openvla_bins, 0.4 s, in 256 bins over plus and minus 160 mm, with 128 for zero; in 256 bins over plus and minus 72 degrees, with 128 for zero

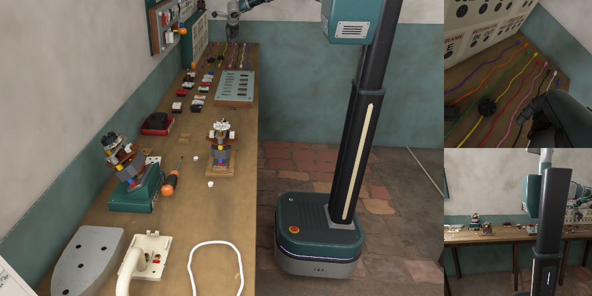R 41 -601 1922, -1 86 50, -5 -50 86, 34, tips 15 13 124, 15 80 126, 7 44 74, -10 40 66, -22 40 59. Base. Camera 1375, 0 -86 -51

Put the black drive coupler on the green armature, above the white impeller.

128 128 125 129 128 128 90 128 128 128 128 128 128 128 128 128 128 128 128 128 128 128 128 90 128
